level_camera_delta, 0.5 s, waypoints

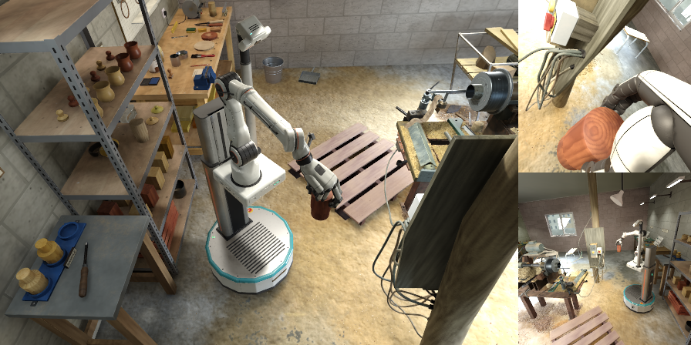R 206 1028 832, 1 100 -1, 79 -2 -62, 80, tips 22 13 177, 34 115 178, 9 114 178, -14 61 79, -31 59 72. Base. Camera 1387, -4 72 69, 100 5 0

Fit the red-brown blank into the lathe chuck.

R500498500500500500485t502531496i499484498m500485497r499500500l501499501 B486497531
